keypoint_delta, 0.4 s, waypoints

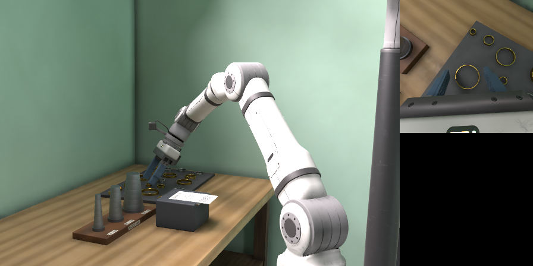R -152 404 1509, -53 83 -18, -32 0 95, 68. Base. Camera 465, 0 17 99, 100 -2 0

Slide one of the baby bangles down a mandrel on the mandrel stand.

R500535500499500499500500500 B500500500
